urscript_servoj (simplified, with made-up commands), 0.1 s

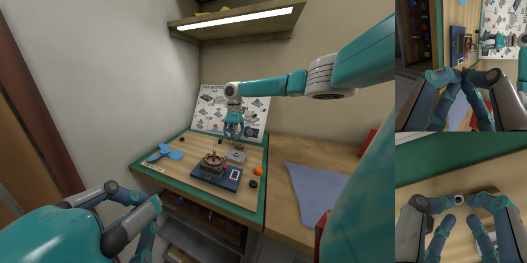R joints 31 65 -33 67 72 -86 -138, 429 -575 948, -10 -2 -99, -74 67 6, 23, tips 0 -18 123, 18 0 123, 0 18 123, -18 0 123. L joints 20 13 -66 134 0 -69 -114, 265 -92 1077, 46 -76 -46, 74 4 67, 3, tips 0 8 122, 7 0 122, 0 -8 123, -7 0 122. Torso joints 600. Base. Head -44 24. Camera 143 -64 1229, 66 -63 -41, -69 -72 0
right: servoj([0.5437, 1.1295, -0.5814, 1.1628, 1.2499, -1.5092, -2.4099])
right: rq_move(208)
right: set_thumb([0.000, -0.018, 0.123])
right: set_index([0.018, 0.000, 0.123])
right: set_middle([0.000, 0.018, 0.123])
right: set_ring([-0.018, 0.000, 0.123])
left: servoj([0.3411, 0.2194, -1.1491, 2.3301, 0.0052, -1.2021, -1.9896])
left: rq_move(250)
left: set_thumb([0.000, 0.008, 0.122])
left: set_index([0.007, 0.000, 0.122])
left: set_middle([0.000, -0.008, 0.123])
left: set_ring([-0.007, 0.000, 0.122])
set_torso([0.600])
set_base([0.000, 0.000, 0.0000])
set_head([-0.7643, 0.4216])

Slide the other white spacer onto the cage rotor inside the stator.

right: servoj([0.5445, 1.1170, -0.5864, 1.1445, 1.2431, -1.4975, -2.4177])
right: rq_move(207)
right: set_thumb([0.000, -0.019, 0.123])
right: set_index([0.019, 0.000, 0.124])
right: set_ring([-0.018, 0.000, 0.122])
left: rq_move(255)
left: set_thumb([0.000, 0.006, 0.121])
left: set_index([0.004, 0.000, 0.120])
left: set_middle([0.000, -0.003, 0.120])
left: set_ring([-0.004, 0.000, 0.120])
set_base([0.000, 0.000, -0.0004])
set_head([-0.7627, 0.4207])
